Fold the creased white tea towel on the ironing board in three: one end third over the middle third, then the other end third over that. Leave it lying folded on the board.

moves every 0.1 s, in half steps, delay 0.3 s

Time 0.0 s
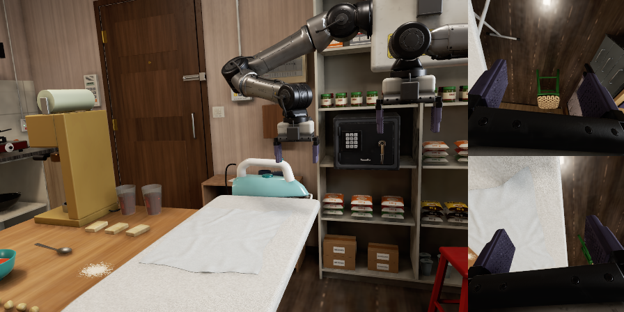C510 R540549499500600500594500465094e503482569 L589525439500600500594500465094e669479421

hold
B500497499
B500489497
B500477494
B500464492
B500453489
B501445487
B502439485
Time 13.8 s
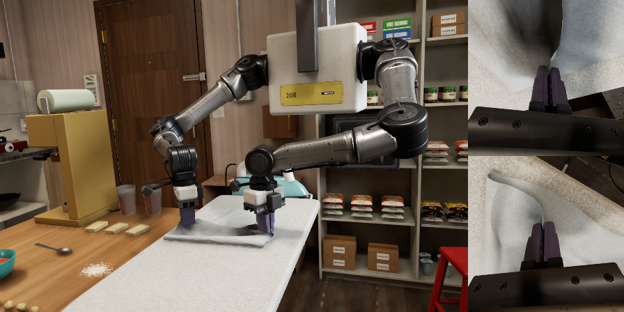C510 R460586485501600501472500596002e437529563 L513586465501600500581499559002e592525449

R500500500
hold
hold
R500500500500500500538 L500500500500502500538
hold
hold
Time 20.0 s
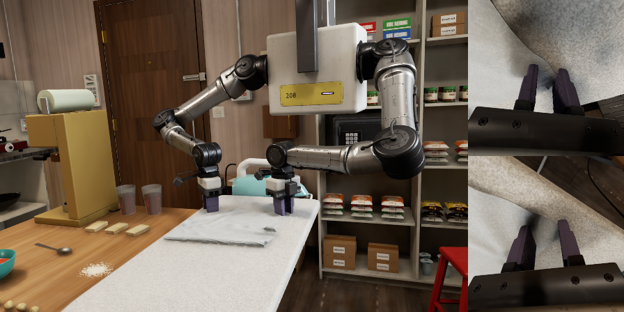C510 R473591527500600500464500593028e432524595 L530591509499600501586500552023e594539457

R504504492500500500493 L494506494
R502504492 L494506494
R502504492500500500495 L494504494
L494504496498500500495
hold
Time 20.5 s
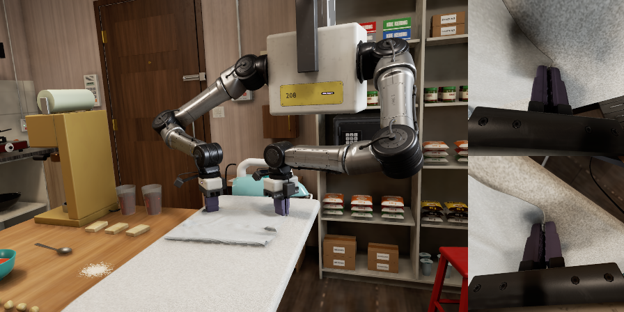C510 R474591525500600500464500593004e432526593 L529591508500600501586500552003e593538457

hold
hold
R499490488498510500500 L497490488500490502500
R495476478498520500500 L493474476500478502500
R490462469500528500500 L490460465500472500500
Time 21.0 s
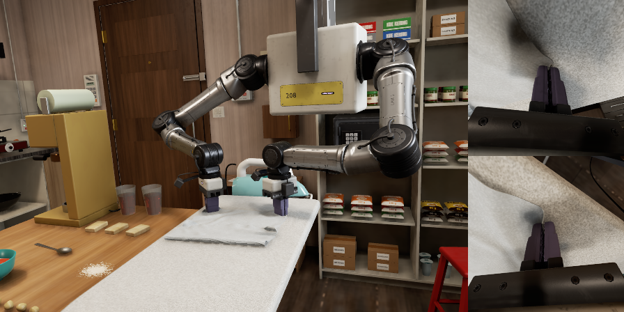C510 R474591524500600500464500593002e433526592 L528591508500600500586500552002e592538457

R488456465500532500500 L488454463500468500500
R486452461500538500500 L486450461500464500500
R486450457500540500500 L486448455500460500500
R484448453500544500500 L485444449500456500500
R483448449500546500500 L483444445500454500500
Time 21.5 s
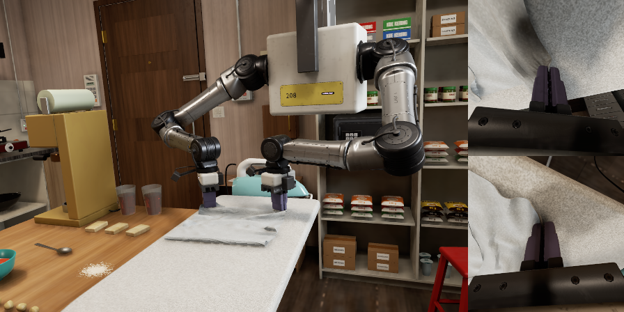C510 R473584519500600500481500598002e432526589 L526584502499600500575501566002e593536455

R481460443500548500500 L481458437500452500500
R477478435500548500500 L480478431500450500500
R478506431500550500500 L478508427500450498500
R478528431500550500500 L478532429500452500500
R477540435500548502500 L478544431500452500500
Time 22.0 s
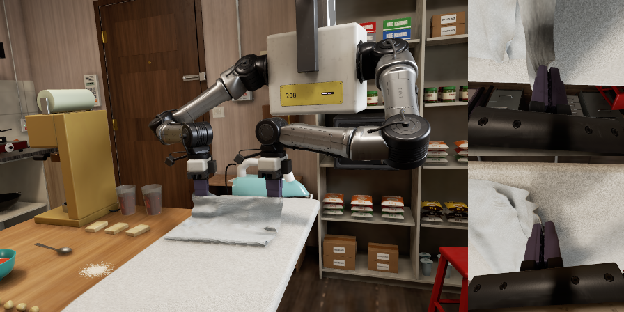C510 R468571507500600499520501598002e432526580 L522570489499600500544500590002e595531452

R477542437500546502500 L479546433500452500500
R479540441500544502500 L479544435500454500500
R479538443500542502500 L479542439500458500500
R483536449498540500500 L483538447498462500500
R484532453498536500500 L485534451498466500500
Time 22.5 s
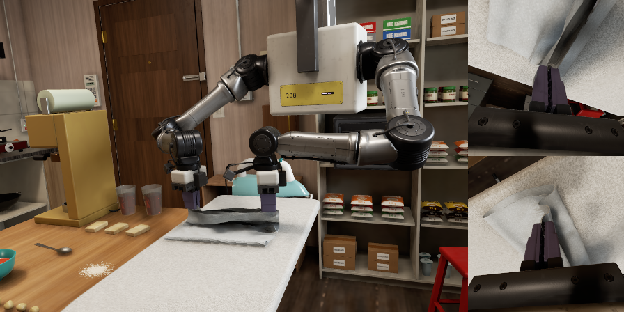C510 R463577489500600500559500581002e438533567 L516577471500600501502499600002e595533452

R488526461500530500500 L486530459500470500500
R490520465500524502500 L488524467500476502500
R493512480500514502500 L493514480500486502500
hold
hold
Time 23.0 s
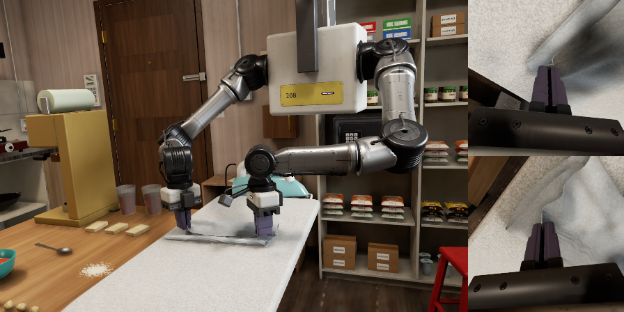C510 R458586477500600500582500557002e444537557 L511586457500600501470499595002e593535455

L500500502
R500500500500500500538 L500500500498500498538
hold
L500500500500498500500
hold
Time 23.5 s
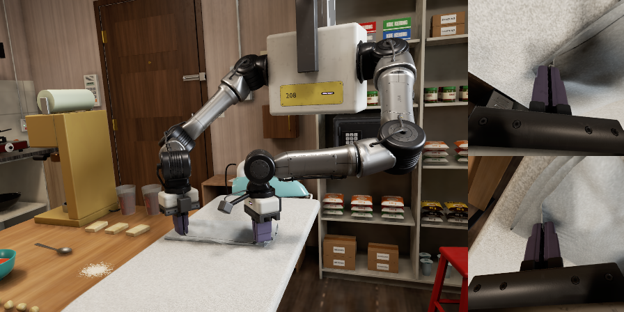C510 R457587474499600500586501552002e445538555 L510588455499600501464499593002e592535455

L500500500
hold
hold
hold
hold
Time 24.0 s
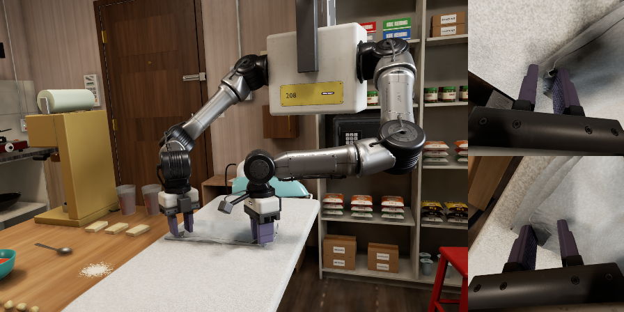C510 R457587474499600500586501552035e445538555 L510588455499600500463500593028e592535455

R488500493 L505500488
R475500485 L511500473
R463500476 L516500459
R461500474498500500494 L518498455500500500494
R459498472 L516498453
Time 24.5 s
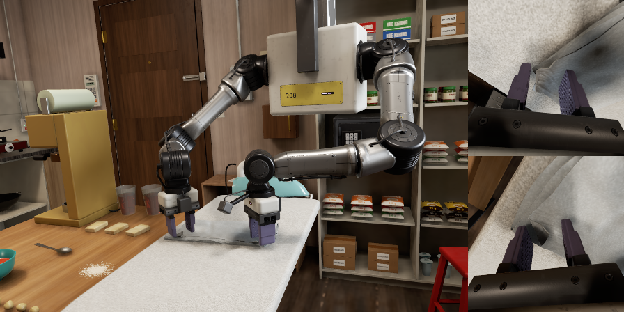C510 R457587474499600500586500552040e445538554 L510588454499600500463499593040e592535455

R458498470500500500500 L515496451
R460484468 L513486451
R464470468 L510470454
R467450472 L508452458
R471438472 L506436460
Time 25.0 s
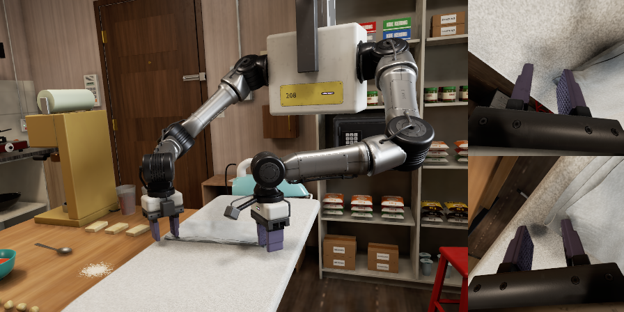C510 R448587468500600499586501552039e446535549 L514587444499600500463499593034e595532452

R477424473 L504424466e503468480
R481418477 L500418470e499468482
R487424483 L497424480
R491436487 L497436486
R498460492 L498460492
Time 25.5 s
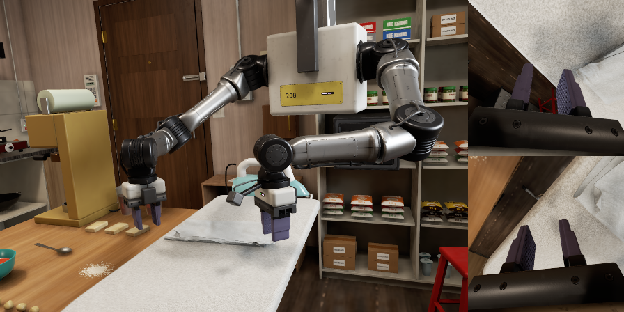C510 R439576460500600500586501552034e444528542 L516576433499600500463500593034e597525447

R500484498
hold
hold
L500500500
hold
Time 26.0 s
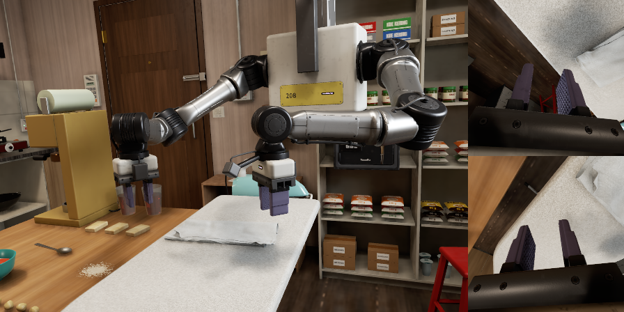C510 R437561457500600500586501552034e443522538 L516561428499600500463500593034e596520444

hold
hold
hold
hold
hold
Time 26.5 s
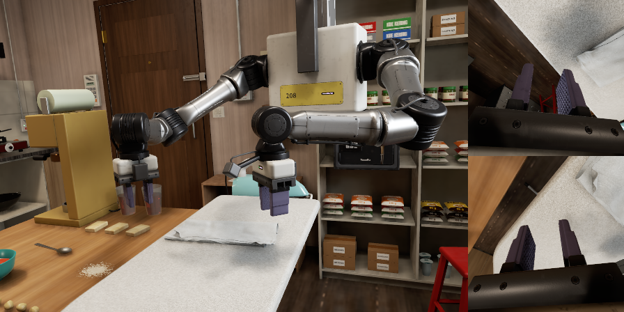C510 R437561457500600500586501552034e442522538 L516561429499600500463500593034e596520444

hold
hold
hold
hold
hold
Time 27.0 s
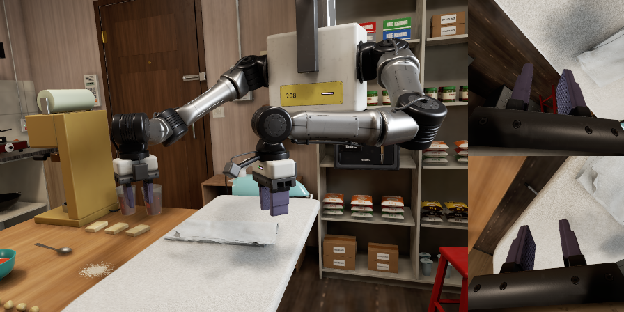C510 R437561457500600500586501552034e442522538 L516561428499600500463500593034e596520444

done
